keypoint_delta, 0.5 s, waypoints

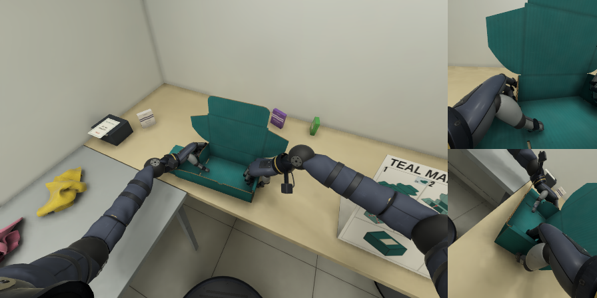R 119 612 358, 0 100 0, -93 0 36, 12, tips 15 36 122, 21 63 124, 5 64 124, -12 65 121, -28 64 109. L -65 615 491, 78 62 9, -21 40 -89, 64, tips 29 9 123, 16 -97 126, 6 -43 75, -10 -40 66, -21 -39 60. Base. Head 6 49. Camera 644, 0 75 66, 100 0 0

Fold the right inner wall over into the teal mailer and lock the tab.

R499499503490501503511501495t503529488i500482494m500490497r500495500l500496500 L503511497499498519495505490t469496498i501505501m500500500r500500500l500500500 B500500500 E499499
